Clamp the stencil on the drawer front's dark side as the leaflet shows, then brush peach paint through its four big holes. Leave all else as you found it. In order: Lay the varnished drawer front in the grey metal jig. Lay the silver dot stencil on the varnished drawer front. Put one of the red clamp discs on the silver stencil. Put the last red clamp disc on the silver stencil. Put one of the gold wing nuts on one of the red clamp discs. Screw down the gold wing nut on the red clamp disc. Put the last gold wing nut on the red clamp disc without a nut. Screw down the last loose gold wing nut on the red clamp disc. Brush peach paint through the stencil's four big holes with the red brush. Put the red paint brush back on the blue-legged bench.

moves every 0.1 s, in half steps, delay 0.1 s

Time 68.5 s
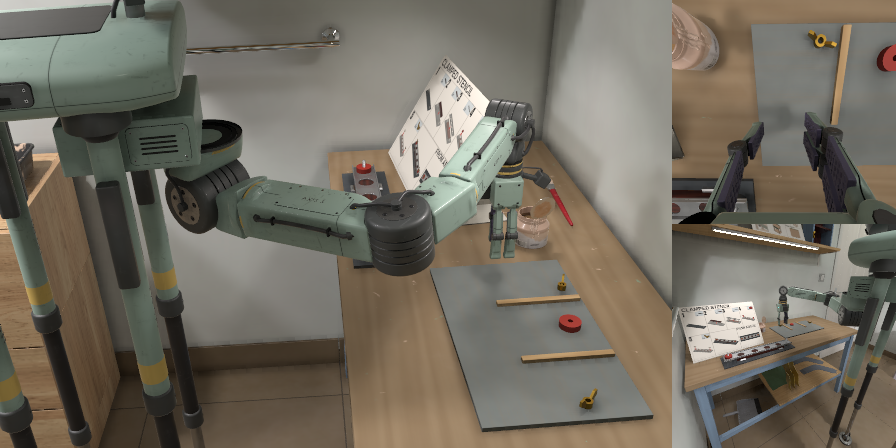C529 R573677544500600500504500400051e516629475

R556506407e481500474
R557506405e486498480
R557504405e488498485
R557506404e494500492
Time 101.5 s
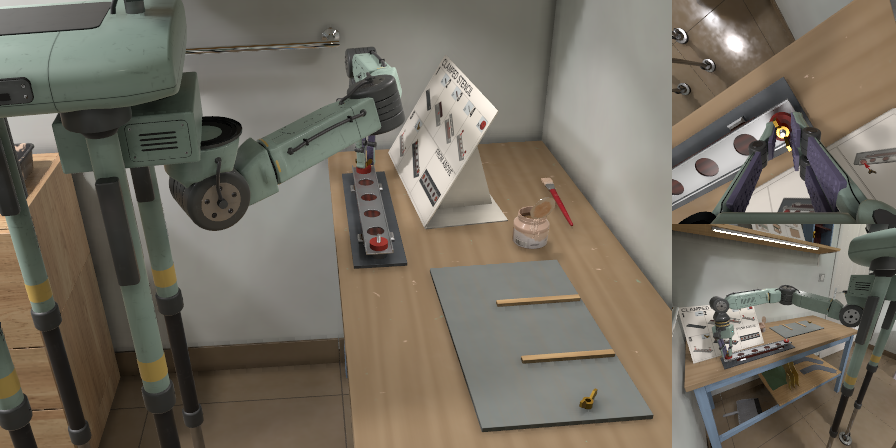C529 R511684666500600500550500587017e514616576

R500500494500460500532
R500500494500412500500e506508496
R501500498500390500500
R500500500500388500500e503510499
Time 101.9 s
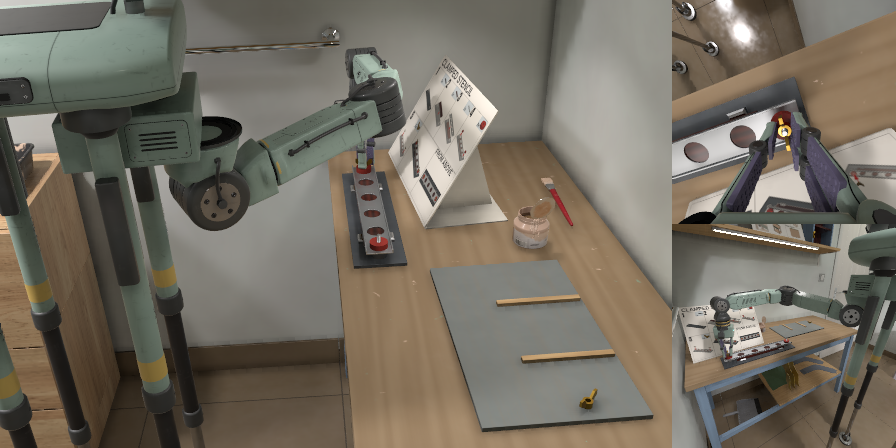C529 R511684665500600500511500599023e515617575

R502502501500388500500
R502500501500386500500e502510501
R499500502500384500500e501504498
R500496500500394500500
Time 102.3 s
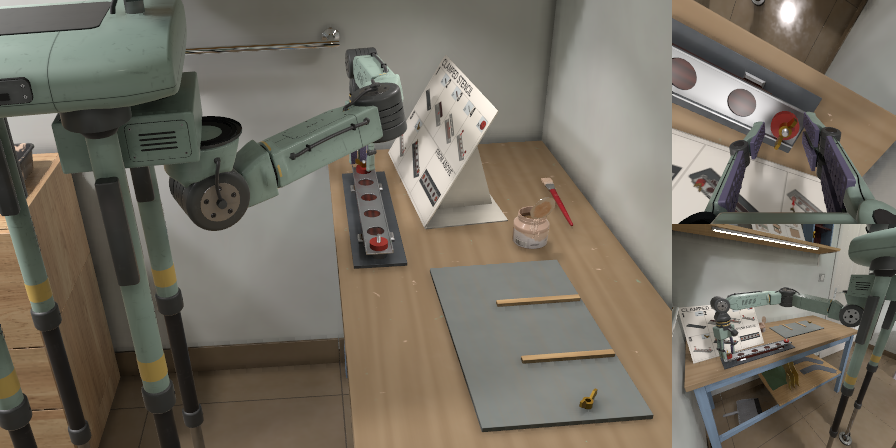C529 R511684665500600500435500576049e516619575

R502474494500432500500
R509452482500474500500
R520454450500498500500e524468451
R529476417500504500500e539474420
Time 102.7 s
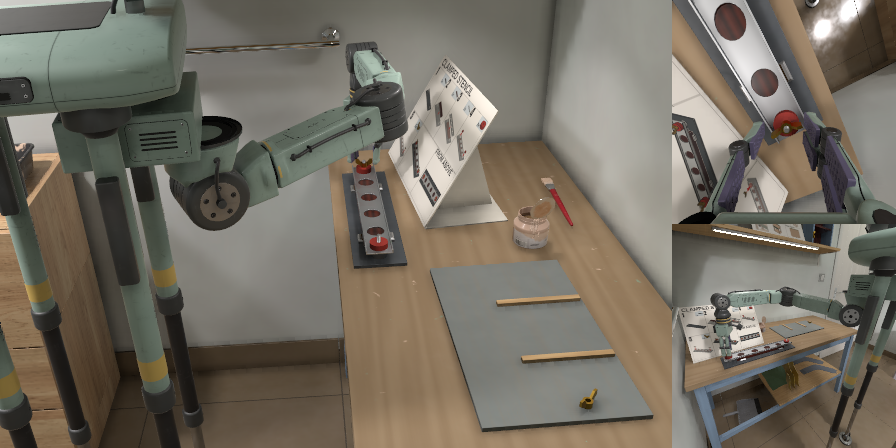C529 R512677662500600500410500543049e518616570

R538488399499506502500e544482399
R539490395499508502500e538484397
R538490397
R539490395497506501500
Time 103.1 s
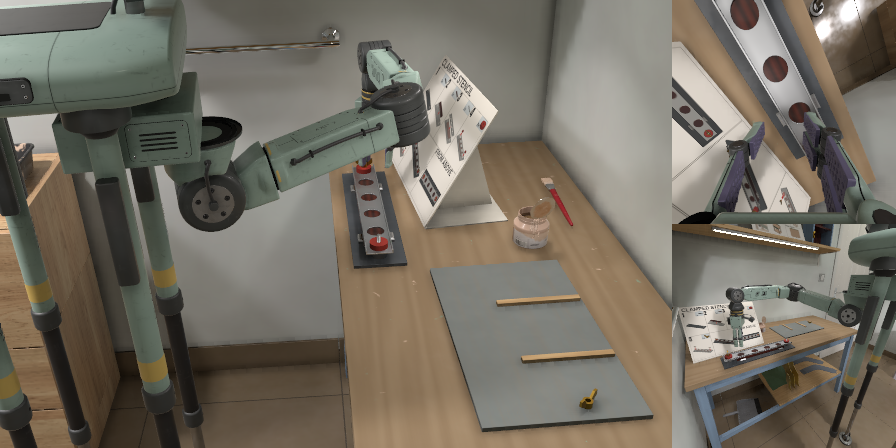C529 R520674642500600501412500547049e526613548

R539492395497508501500e517490398
R538494397497508501500e511488398
R536494396499506502500e504492398
R538494392499506502500e499494396
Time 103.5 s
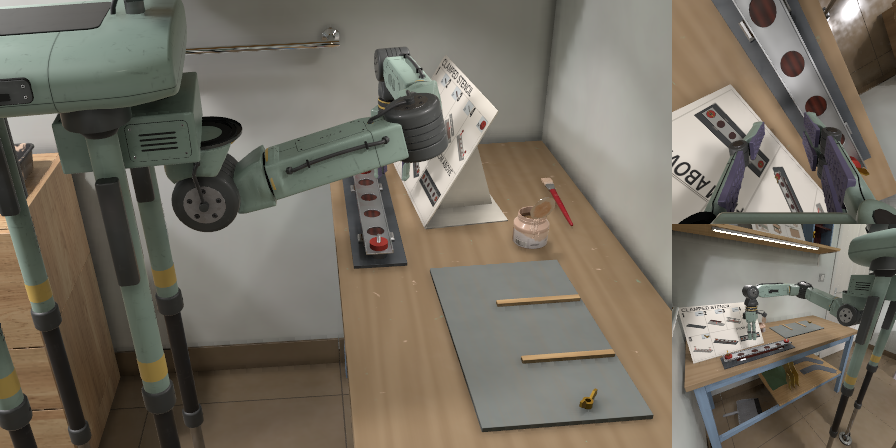C529 R528672620500600500414500551049e529611526

R539496395498506499500
R538496397498508499497
R539498395e481500402
R539500395499506502500e476500405
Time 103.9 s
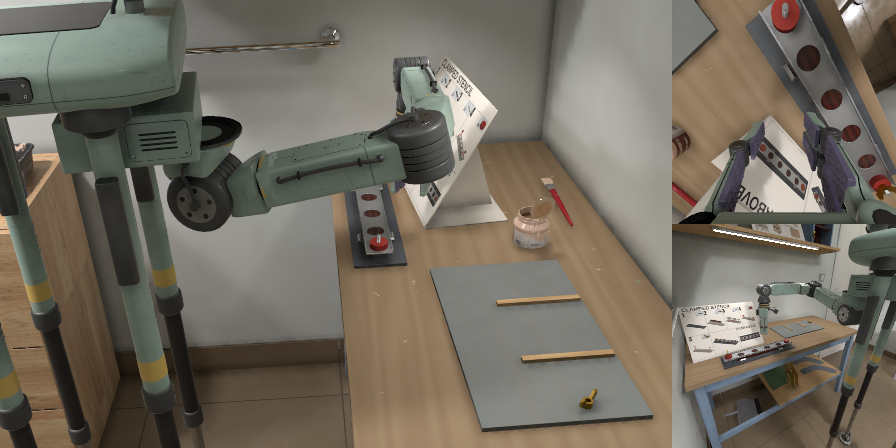C529 R536671598500600501416500555048e527611505

R540502393497508501500e472502410
R538502397e468502415
R538502397498506499500e465506418
R540504393500506500497e461510418
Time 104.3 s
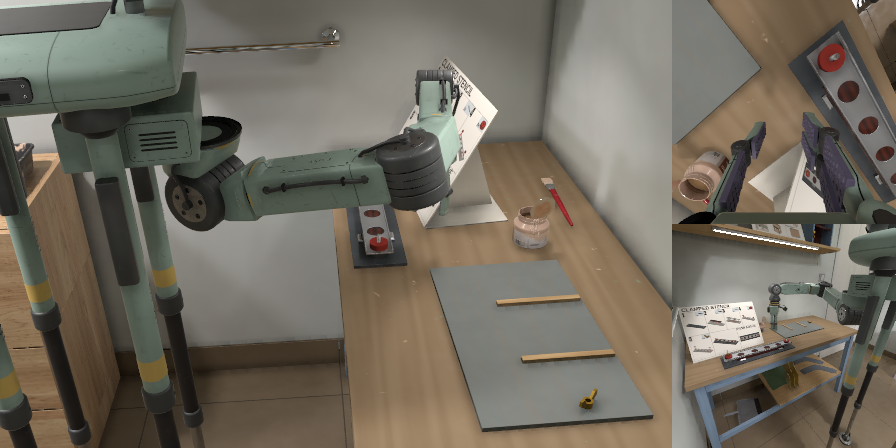C529 R544672576500600500418500558046e520611486

R539504395500506500500e459510424
R536504398498506499496e457504434
R538504397498506499500e456506438
R540506393499506502500e457510442
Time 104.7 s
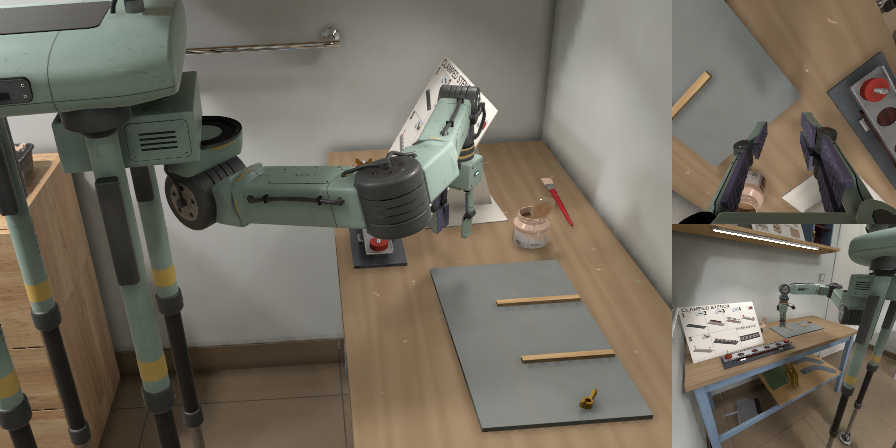C529 R552673554500600500421500562041e511613471

R540504393499506502500e457510447
R538504397498506499500e459508454
R539504395498508499500e461508459
R539506395498508499496e464508464
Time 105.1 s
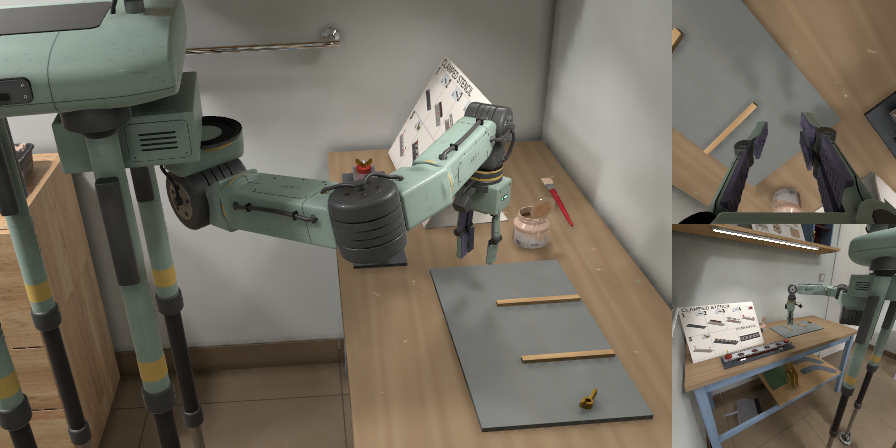C529 R561674532500600500424500565041e502616461

R536506396498506499500e466506469
R537506394498506499496e468508472
R540504393500506500500e476508479
R538504397500506500500e479508482
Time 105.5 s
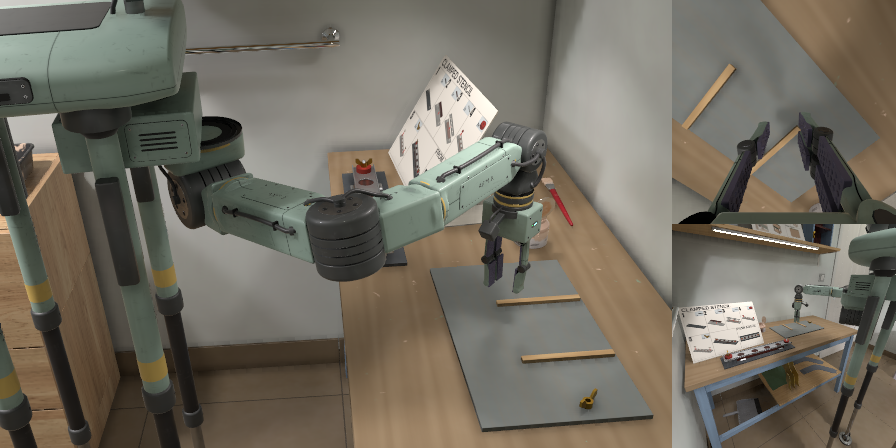C529 R569675509500600500427500569036e496617455

R538504397498506499500e482508485
R538504397499506497500e487508489
R539504395499506497500e494508494
R539504395498506499496e500504500
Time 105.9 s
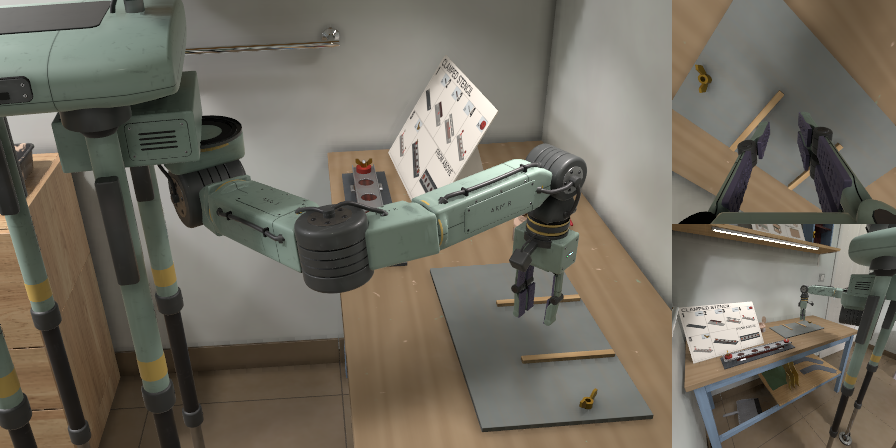C529 R577675487500600500430500572036e494619452

R539504395498506499500e507504505
R538508399498506499500e512506508
R533516412
R525526435498504499500
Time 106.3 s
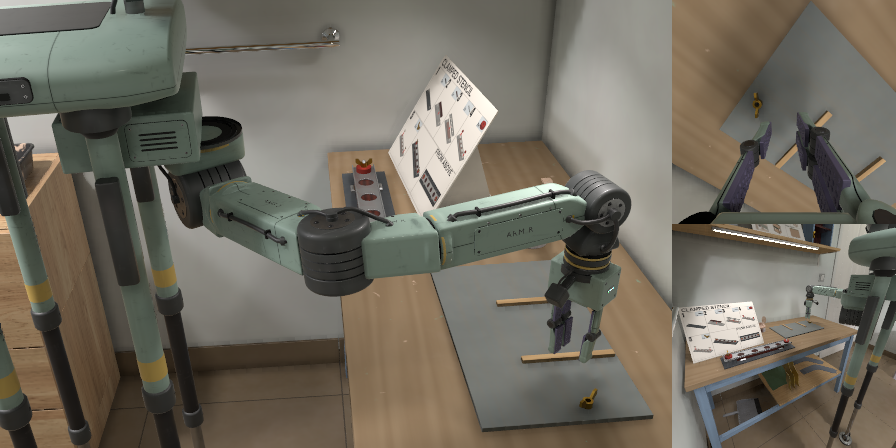C529 R585677466499600500433499575032e496621454

R515536463
R507538487
R502526501
hold
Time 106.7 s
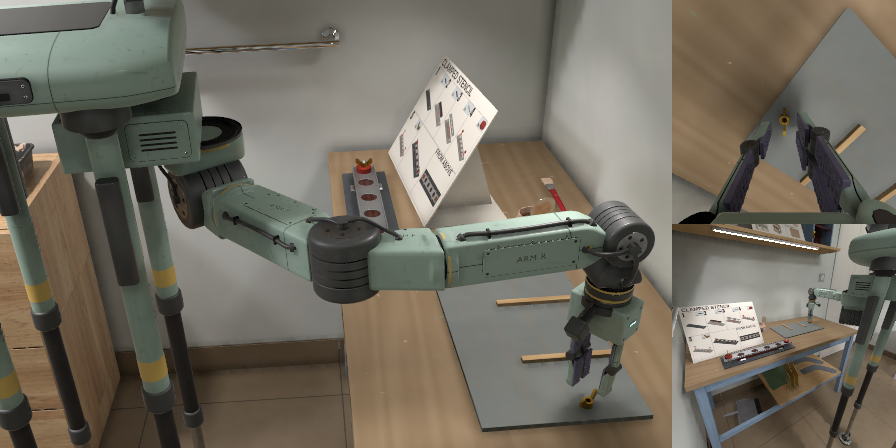C529 R587684459499600500435500576032e497625455

hold
hold
R499508502
R499518502
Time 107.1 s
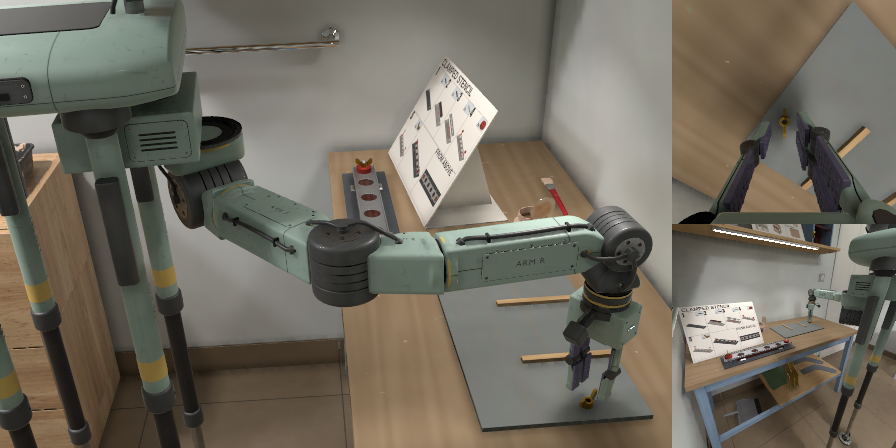C529 R587684459500600499435500576032e497626455

R500528500503500499500
R502530501e499512497
R502526501500500500500e502508501
R500520500e504506501
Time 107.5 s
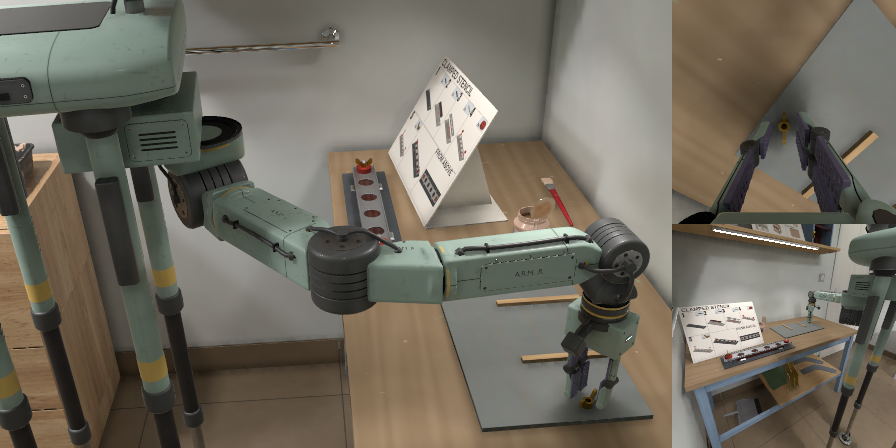C529 R588690459500600500435500576032e497628454

R500516500e502508501
R500504500e498500499
hold
R500500500500500500475
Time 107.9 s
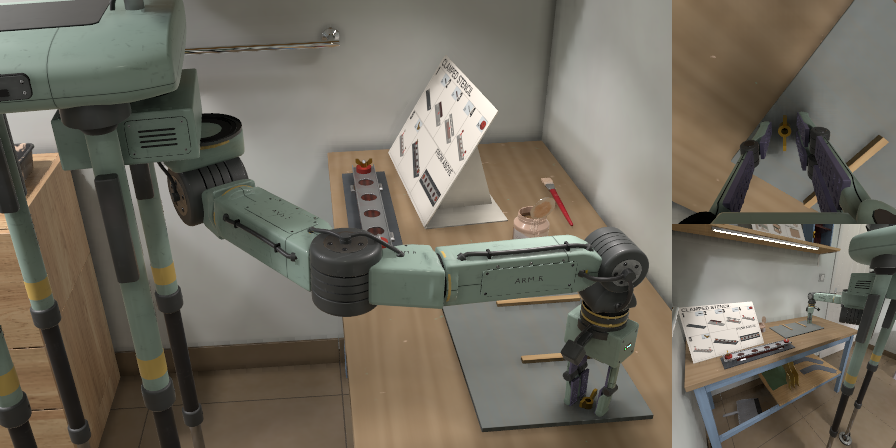C529 R587692459500600500435500576032e497629454

hold
R500500500
hold
hold
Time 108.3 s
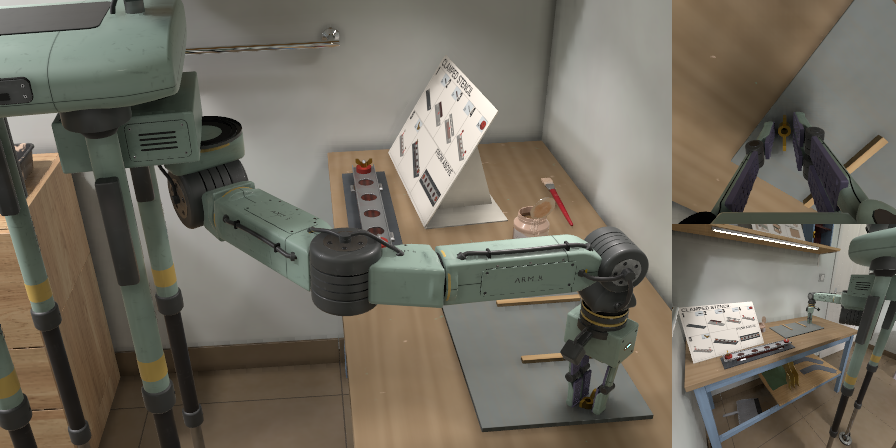C529 R588692459500600500434500576015e497629454

hold
hold
hold
R500498500
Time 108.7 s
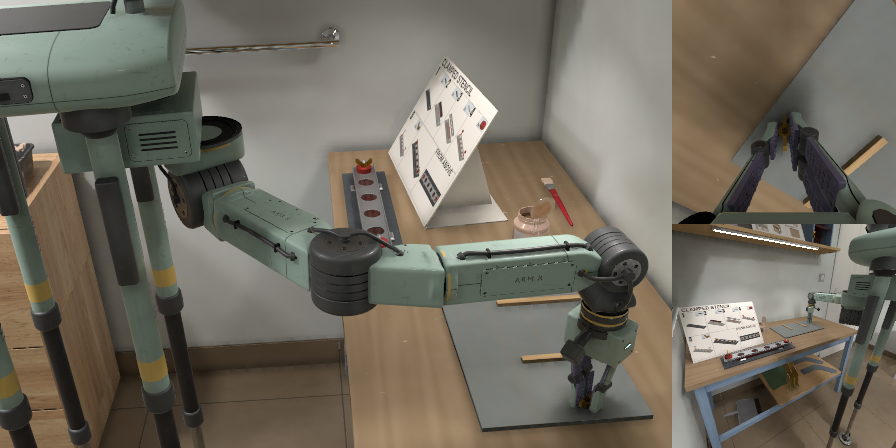C529 R588692459500600500435500576013e497629454

R500486500
R500470500
R500446500
R500432500
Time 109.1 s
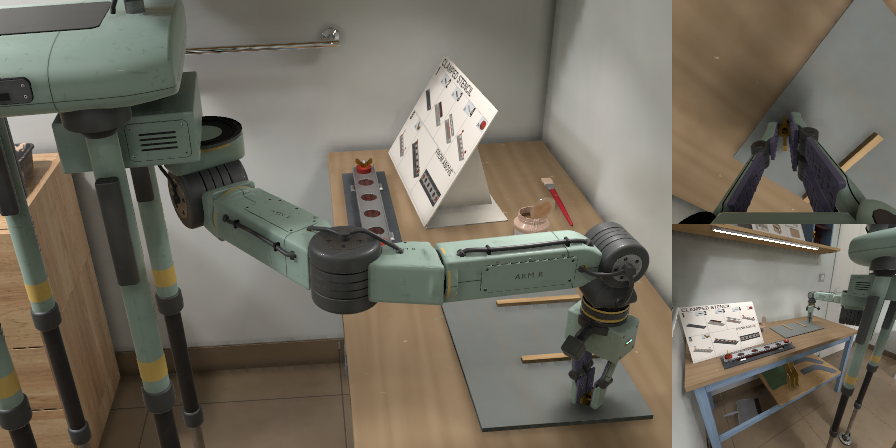C529 R588688459500600500434500576013e497626454

R500438500
R500458500e501474504
R500480500
hold
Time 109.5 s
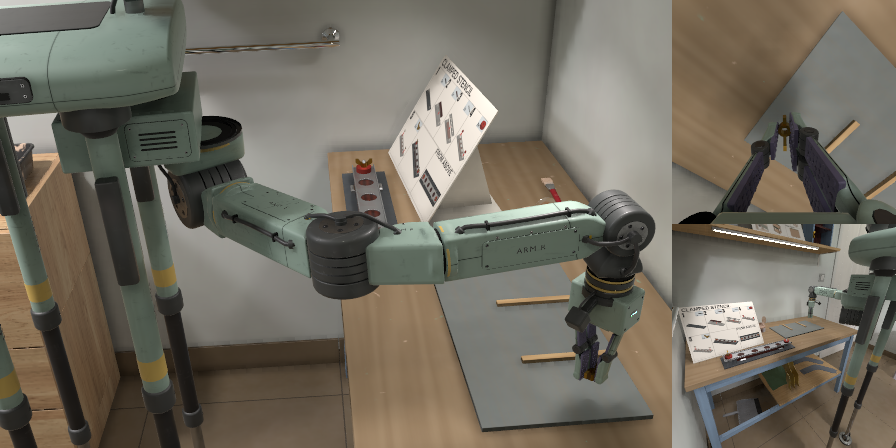C529 R588677459500600500434500576013e497621455

hold
R490500516500498500500
R478498533500494500500
R462496559500490500500
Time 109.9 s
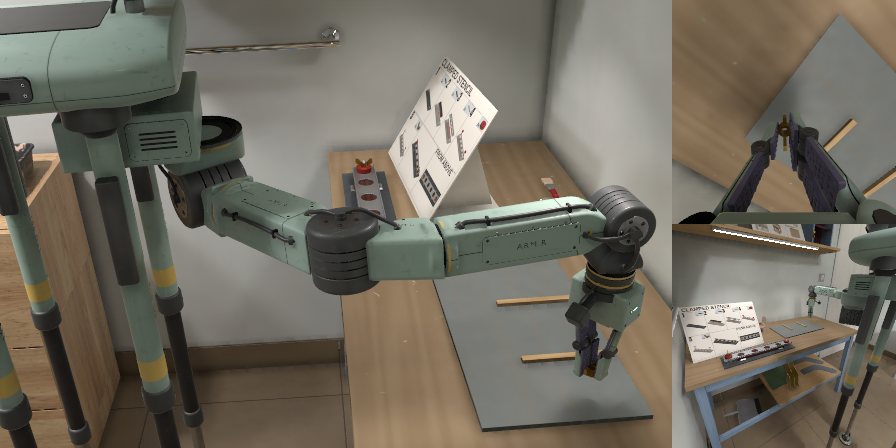C529 R586677461500600500434500575013e495621454

R449496580500488500500e467490478
R442496594502486501500e469488481
R438496597501486503500e474492484
R438496599501486503500e481496489
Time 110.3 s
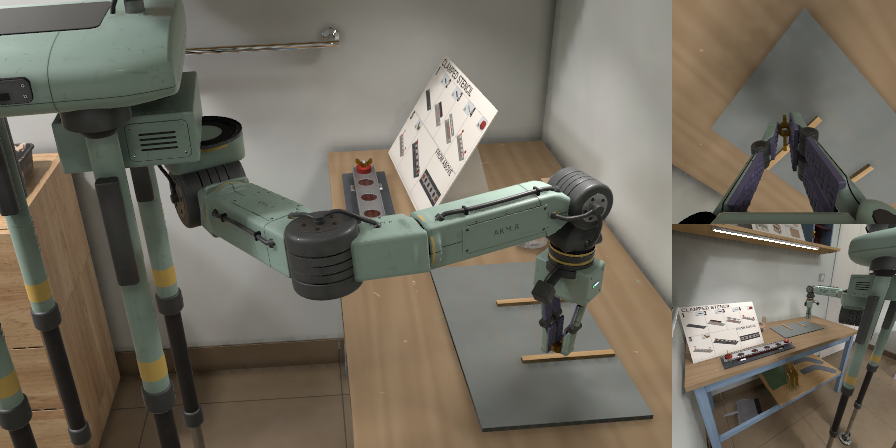C529 R575676478501600499427501568013e489619449

R438496599501484503500e487494493
R438496599502484501500e492492497
R437496601502484501500e501492503
R440496600501486503500e510492508
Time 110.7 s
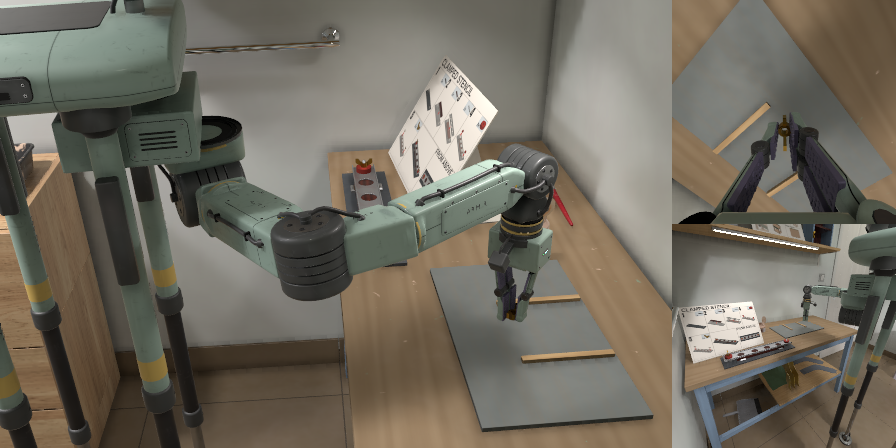C529 R562675499501600499420501560013e487617448

R440494600501486503500e517490512
R438496599501484503500e521494514
R437496601502484501500e526494517
R438496599502484501500e532492524
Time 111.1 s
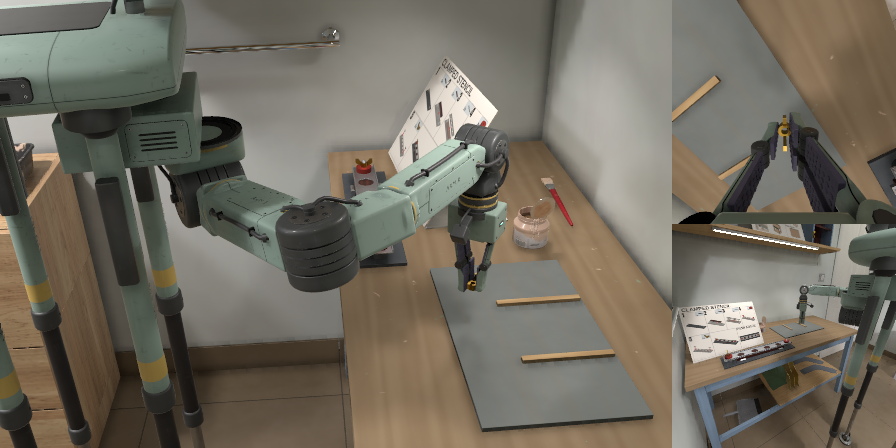C529 R549674519501600499414501551013e491615451

R438494599502484501500e538490530
R440496600501486503500e544486537
R439496601501486503500
R438496597502484501500
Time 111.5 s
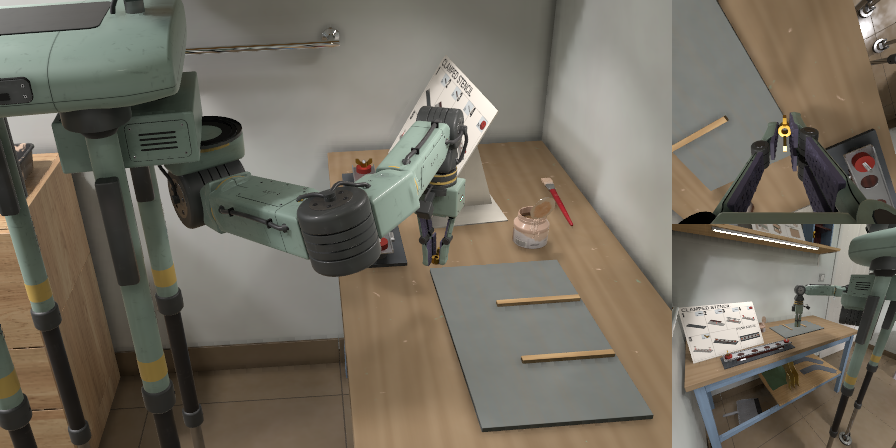C529 R536673540500600499409500541013e500613459

R438494597502484501500
R438496597500484500500e556480569
R441498596500486500500
R445504589502488501500
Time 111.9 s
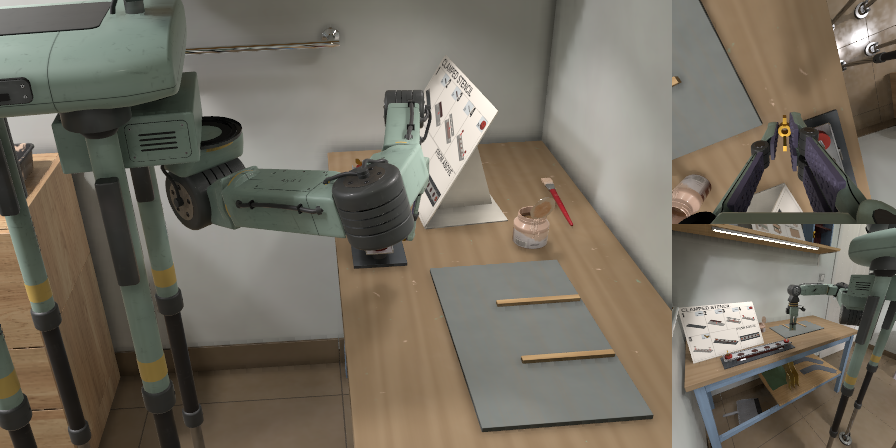C529 R523672560501600499405501530013e512609473

R455514573502490501500
R473526541501494503500
R490532516502496501500e511510517
R499522502
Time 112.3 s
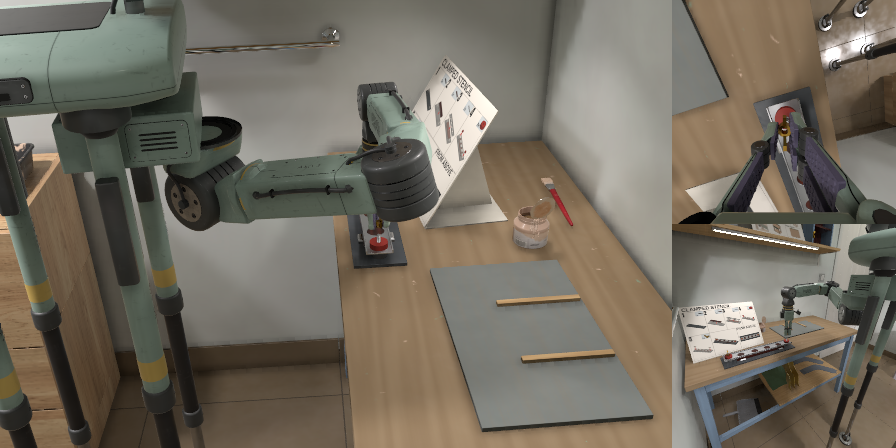C529 R515676573500600500403500525013e518611483

R501508498
hold
hold
R502502501
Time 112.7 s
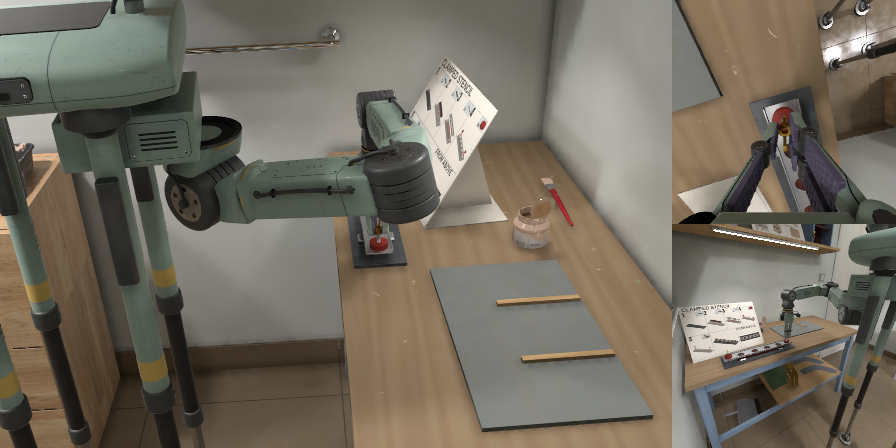C529 R515678573500600500403500524013e518611483

R502506501
R500510500
R500512500
R500510500
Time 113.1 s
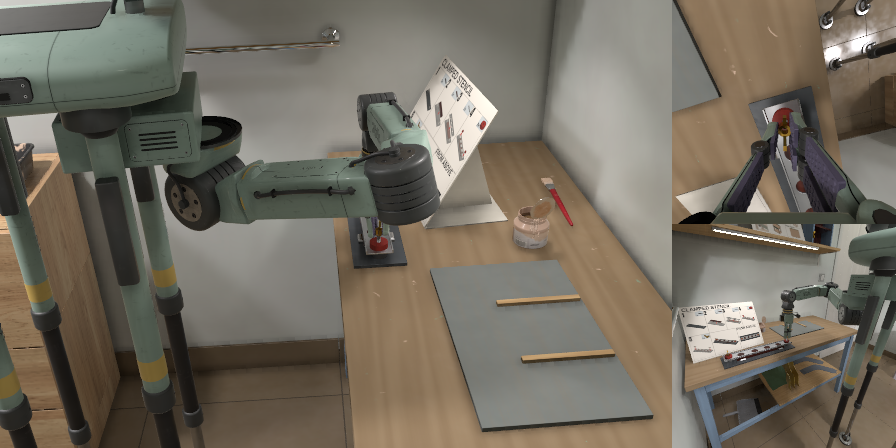C529 R515680573500600500403500524013e519612483

R500508500
R500506500
hold
hold
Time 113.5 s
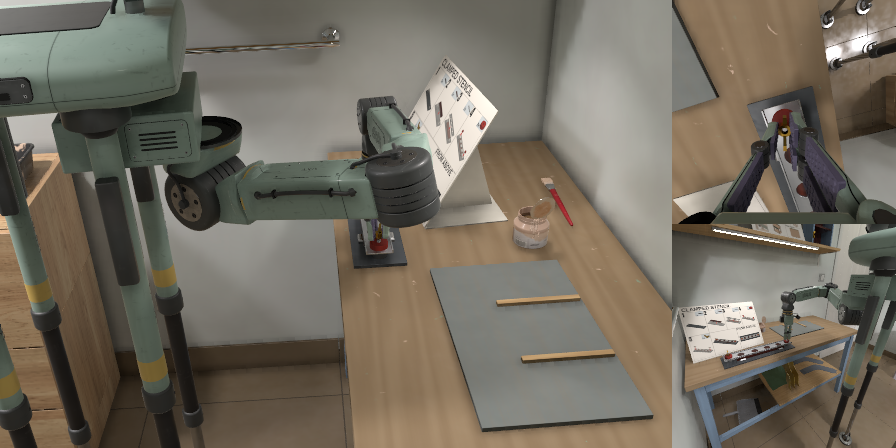C529 R515681573500600500403500524013e519613483

hold
R500506500
R500512500
hold
hold
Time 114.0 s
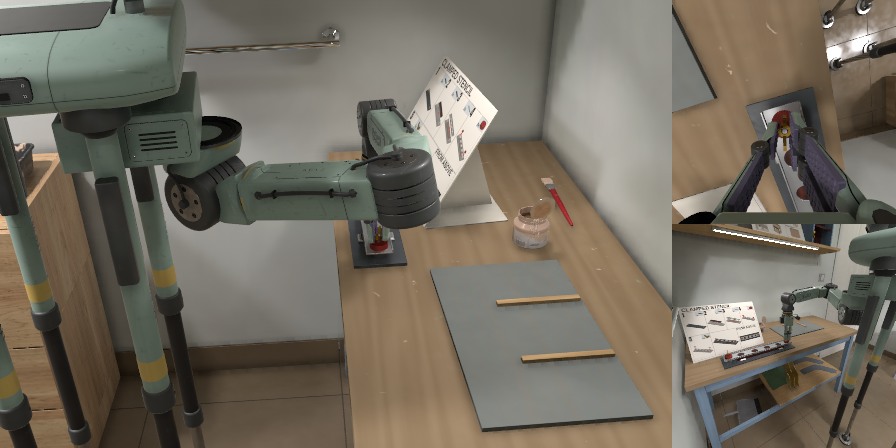C529 R515682573500600500403500524013e519613483

R500502500500546500500e497488501
R501502498500592500500
R501502498500614500500e494476504
R500502500500618500500
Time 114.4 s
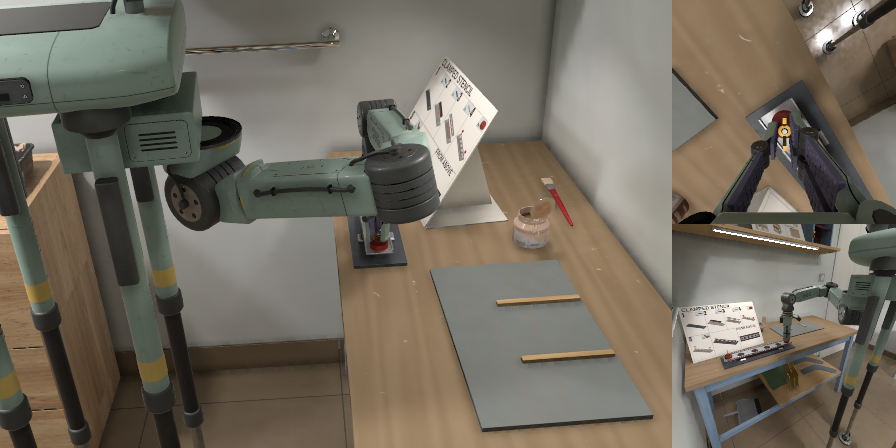C529 R515682573500600500428500570013e518610483

R500502500500614500500e494470506
R500502500500612500500
R500502500500612500500e492470504
R500502500500612500500e500500500
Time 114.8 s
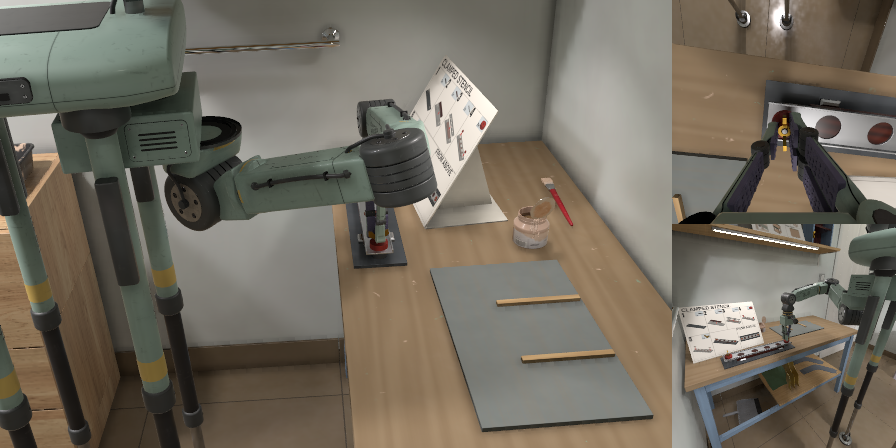C529 R515683573500600500504500600013e517604484

R500502500500614500500
R500502500500608500514
R500502500500568500508
hold
